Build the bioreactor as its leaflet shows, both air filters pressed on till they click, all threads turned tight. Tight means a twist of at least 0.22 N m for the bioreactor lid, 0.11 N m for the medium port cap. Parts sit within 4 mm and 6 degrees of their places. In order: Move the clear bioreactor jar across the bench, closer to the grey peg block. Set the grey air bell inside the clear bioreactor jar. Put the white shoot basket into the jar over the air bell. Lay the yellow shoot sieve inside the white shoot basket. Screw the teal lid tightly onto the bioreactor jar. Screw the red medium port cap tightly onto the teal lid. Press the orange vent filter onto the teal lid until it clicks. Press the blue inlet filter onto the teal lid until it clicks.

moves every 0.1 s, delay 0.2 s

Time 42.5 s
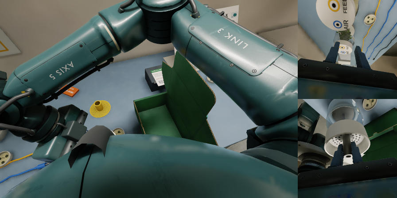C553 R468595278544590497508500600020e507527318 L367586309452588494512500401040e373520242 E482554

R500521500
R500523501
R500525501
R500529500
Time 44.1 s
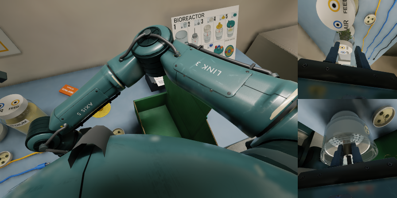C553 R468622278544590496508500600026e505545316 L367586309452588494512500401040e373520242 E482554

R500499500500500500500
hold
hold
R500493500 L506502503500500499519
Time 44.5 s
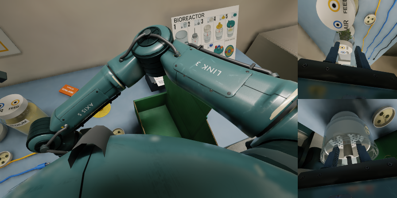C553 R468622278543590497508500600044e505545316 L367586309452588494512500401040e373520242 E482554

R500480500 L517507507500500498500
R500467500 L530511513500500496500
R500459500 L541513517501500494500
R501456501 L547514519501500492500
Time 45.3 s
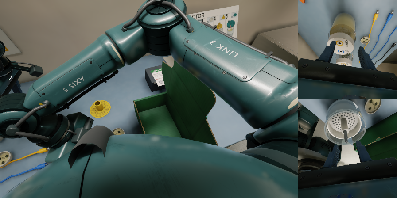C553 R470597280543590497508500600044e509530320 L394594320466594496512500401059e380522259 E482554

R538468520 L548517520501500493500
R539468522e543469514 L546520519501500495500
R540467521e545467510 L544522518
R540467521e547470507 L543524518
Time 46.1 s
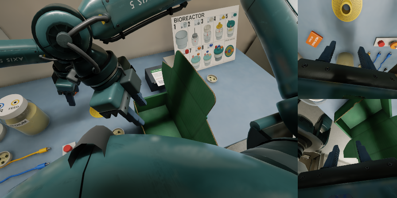C553 R501570297543590497507500600044e546507328 L431612336475597497512500401059e400532283 E482554

R540467521e551471482 L528526512
R539467522500500500500e550472476 L518518508
R539467522e548472471 L508509504
R536469520e541475469
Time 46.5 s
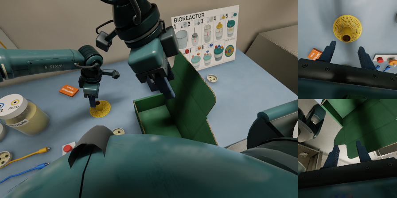C553 R518556306543590497507500600044e567494321 L442622341475597497512500401059e411540290 E482554

R531474516e532484475
R521483511e520492483 L500500499
R509492506e509496492
Re501498498
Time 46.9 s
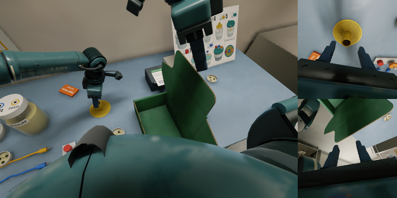C553 R530545313543590497507500600044e581487311 L443623341475597497512500401059e412540291 E482554

hold
hold
L498508501
L497517501
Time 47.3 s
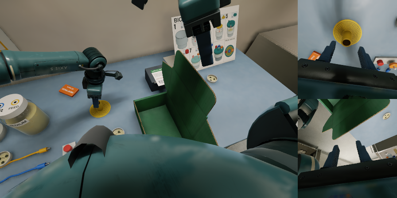C553 R531545313544590497507500600044e582487310 L443623341475597497512500401059e412540291 E482554

L496523500
L496523501
L496519501
L498513500500500499460
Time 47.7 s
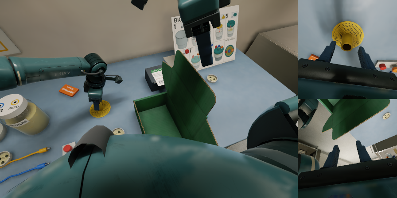C553 R531545313544590497507500600044e582487310 L441631342475597497512500401059e413545291 E482554

L500506500500500499460
L500502500500500500460
L500500500500500500460
L500500500500500500460
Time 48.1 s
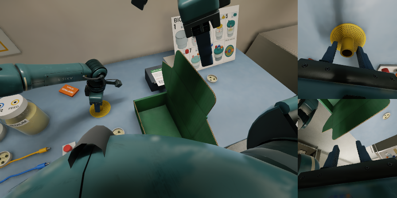C553 R531545313544590497507500600044e582487310 L441634342476597497512500401041e414547291 E482554

L500500500500500500467
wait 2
L500498500
L500488499
L501476496500499500500
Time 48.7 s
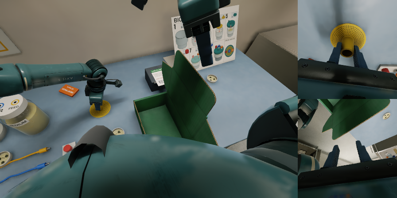C553 R531545313544590497507500600044e581487310 L441634342476597497512500401030e413547291 E482554

R501500500 L502467486500494500500
L504464474500488499500
L505462465500481499500
L506461460500475499500e479473487
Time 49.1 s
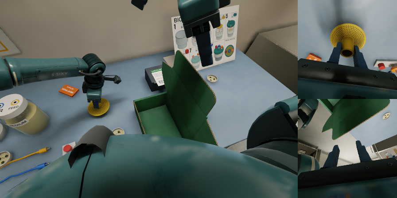C553 R531545314544590497507500600044e582487310 L442624338476597496517500402030e408539288 E482554

L507461458499471500500e482473487
L507461458499470500500
L507461458499471500500
L506462459498473501500
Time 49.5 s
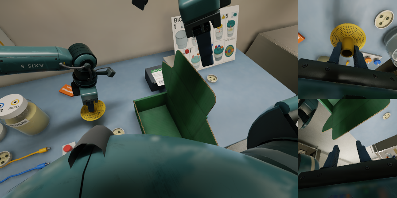C553 R531545314544590497507500600044e582487310 L444608321480597489551501414030e399529283 E482554

L506467464498479501500
L505473471498486501500
L503485484
L501495494499498500500
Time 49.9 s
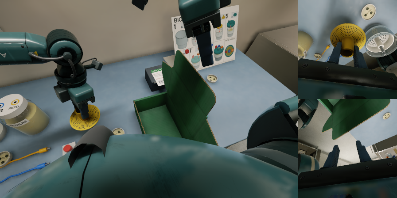C553 R531545314544590497507500600044e582487310 L447594306484597482576500435030e394521277 E482554

hold
L500500500
L501500498
L509500490
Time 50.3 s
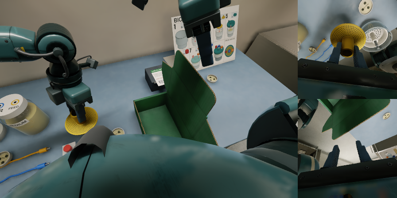C553 R531545314544590497507500600044e582487310 L448591303485597480579500438030e394521276 E482554

L518500479499500499500
R500500500 L527500468498500498500
L532501462497500498500e513497510
L533503461497500498500
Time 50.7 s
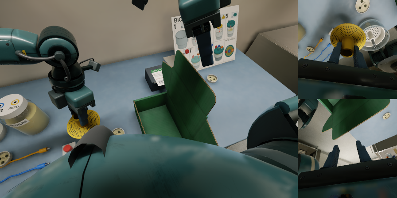C553 R531545314544590497507500600044e582487310 L453591297486597480579499438030e395521277 E482554

L530506464
L520517476498500498500
L508527490
L501532498
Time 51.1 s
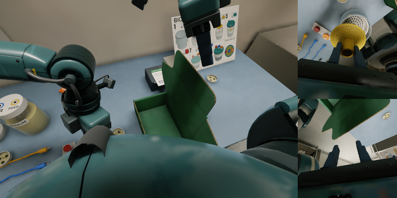C553 R531545314544590497507500600044e582487310 L465593282488597477578495438030e401521283 E482554

L500529501
L500521501
L500512500
L502506498
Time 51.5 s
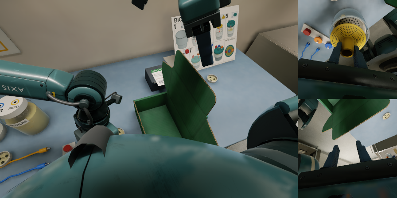C553 R531545314544590497507500600044e582487310 L466606281489596476578494438030e403529285 E482554

L503503496501500501500
L502504497503500502500
L500505500505500504500
L500504501
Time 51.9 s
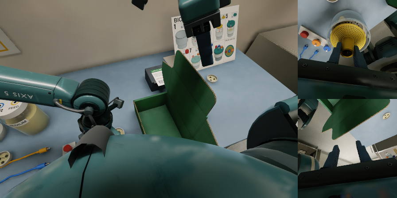C553 R531545314544590497507500600044e582487310 L467608280488597477578495438030e404530286 E482554

hold
hold
hold
L500511500
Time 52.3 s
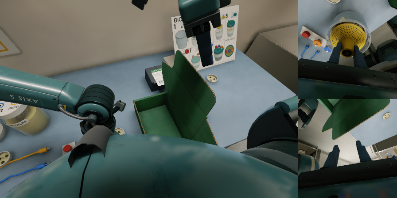C553 R531545314544590497507500600044e582487310 L467610280485597480579500438030e406529287 E482554

L500521500
L499525499e506511504
L500523500e504512503
L500518500e503511502
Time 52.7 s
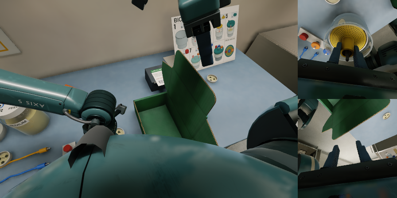C553 R531545314544590497507500600044e582487310 L467617280485597480579500438030e407533288 E482554

L500512499
L500505500
hold
hold
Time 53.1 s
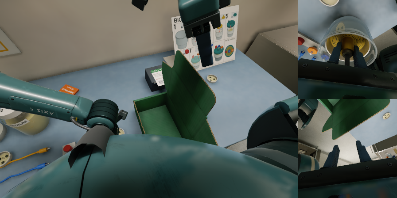C553 R531545314544590497507500600044e582487310 L467622280485597480579500438030e408537289 E482554

hold
L500500500500500500519
hold
hold
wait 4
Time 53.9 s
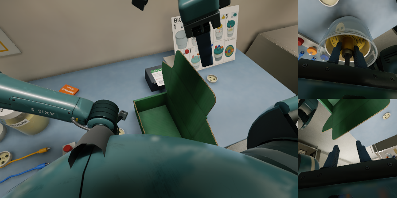C553 R531545314544590497507500600044e582487310 L467622280485597480579500438040e408537289 E482554

hold
R505500504502505501528 L500493500
R515500512506514502500 L500480500
R523501518510523503500 L500468501
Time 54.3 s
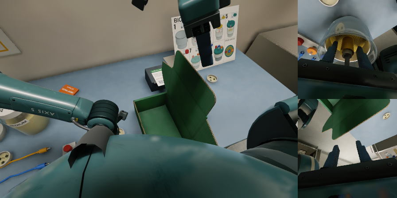C553 R532545314543590497510499600048e583487310 L467621280485597480579500438049e408536288 E482554

R525501519513529504500 L501460501
R523501519514533505500e527507486 L500458500
R520500517514534505500 L499459500
R518501515513534504500 L497469500
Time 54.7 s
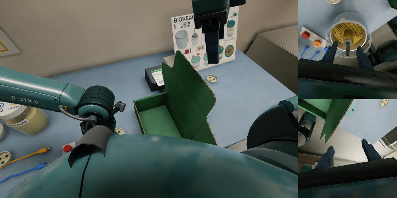C553 R541546322536593496547485587072e594491306 L467606280485597481579500438049e405527286 E482554

R516502514512534504500 L493484500
R514504513511535504500 L483498500
R511506510511535505500e517516495 L468507501
R509508508510535505500e516518497 L456514502e466503472
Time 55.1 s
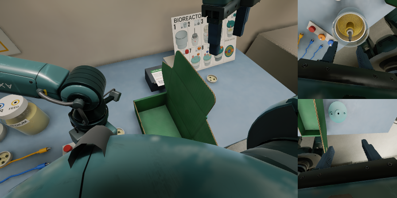C553 R548547328528596497584477549072e602495301 L464598280485597480579500438049e401522282 E482554

R507510507509535504500e515520500 L451518502
R506513506508536504500 L451523501
R504516504507536505500 L455530501500500501500
R501518502507536505500e512519498 L463532501
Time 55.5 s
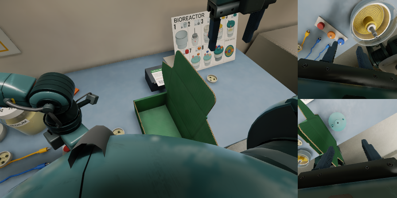C553 R551551331520598498598480499072e609503301 L445605280486597480579499438049e386525269 E482554

R500521501506536505500 L471530501
R499524501505536505500 L481521501
R499525501504537506500e510522499 L492510500
R499528500503537506500 L498502500
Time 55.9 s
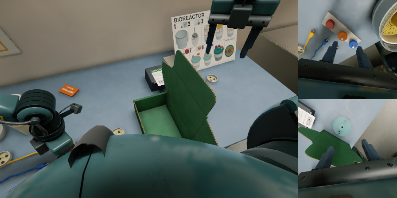C553 R551559332511599499585490449072e613510300 L432617281485597480579500438049e380531262 E482554

R500531500502537506500
R499536500502532505500e509524497
R499545500501525504500e508528499
R500552500500516502500e505525501
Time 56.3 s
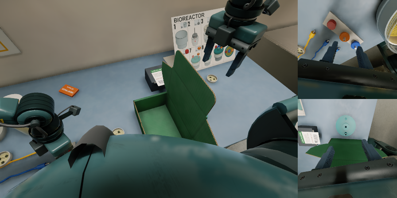C553 R551572332502600500550499413072e617520299 L431617281485597480579500438049e380531262 E482554

R501555501500507501500e503520502
R501556500e500516504
R501555500501500500500e498516506
R502555501e496516508
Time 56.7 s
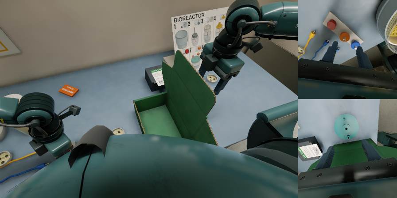C553 R551594332500600499537499407072e618528300 L432617281485597480579500438049e380531262 E482554

R502556501e495517510
R501552500
R501543500
R501529500
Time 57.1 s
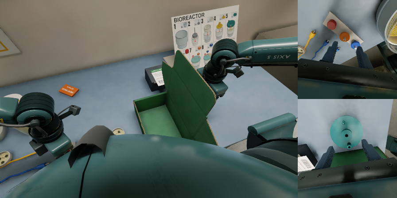C553 R551617332500600500537500407072e616535304 L432617281485597481579500438049e380531262 E482554

R501514500
hold
hold
hold
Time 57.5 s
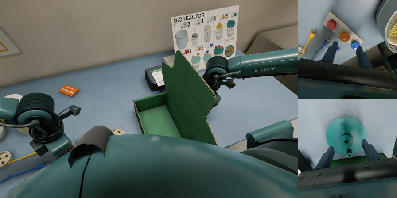C553 R552625332500600500537500407072e614537306 L432617281485597480579500438049e380531262 E482554

hold
R498508501
R496516501e493508507
R497522501e492512508
R498523500
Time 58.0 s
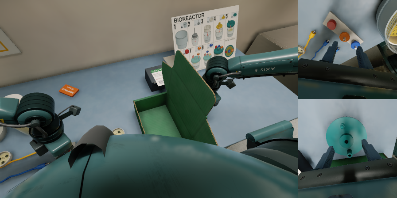C553 R551627333500600500537500407072e613538308 L432617281485597480579500438049e380531262 E482554

R499519500
R500513500
R500506500
hold
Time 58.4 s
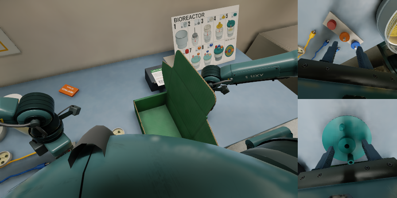C553 R550635333500600500537500407072e611541310 L432617281485597480579500438049e380531261 E482554

R500500500
R500500500500500500460
R500500500500500500460
R500500500500500500460
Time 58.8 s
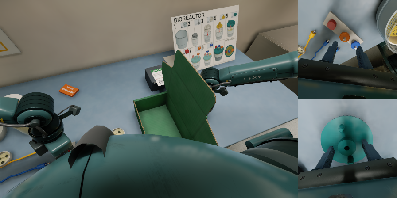C553 R550636333500600500537500407072e611542310 L432617281485597480579500438049e380531262 E482554

R500500500500500500460
R500500500500500500460
R500500500500500500460
R500498500500500500490 L499500500
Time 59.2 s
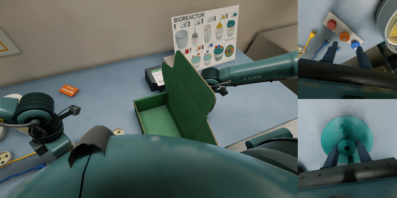C553 R550636333500600500537500407042e611542310 L432617281485597480579500438049e380531262 E482554

R500489501500500500490 L490500502
R500477504500500500490 L480500505
R501468513 L468500508
R502464522 L460500509
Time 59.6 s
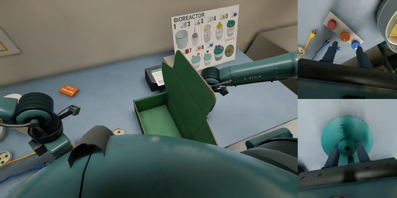C553 R550633333500600500537500407041e612540309 L429617281485597480579500438049e378531258 E482554

R502462530 L456500510
R503460535 L457500510e488505472
R503460536 L464500508
R504460537e493486507 L473500506
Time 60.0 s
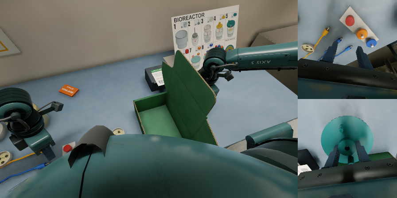C553 R551618343500600500537500407041e613536308 L413617285485597480579500438049e373531247 E482554

R504460537e492485508 L485500503
R504460537
R503460537
R503461536
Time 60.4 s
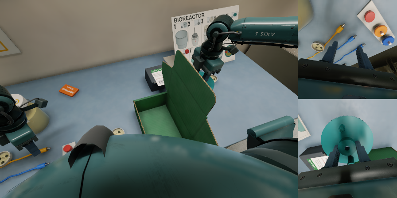C553 R553602358499600500537500407041e609531312 L403617287485597480579500438049e371532243 E482554

R503460536
R504459537
R504459537
R504460536501500499500
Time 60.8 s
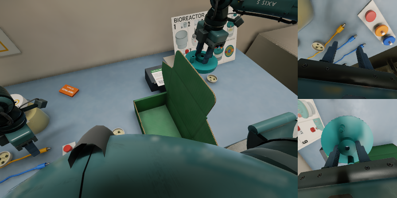C553 R554585373499600499537500407041e602526317 L403617287485597481579500438049e371532243 E482554

R503466530
R502472525
R502485514
R501495505
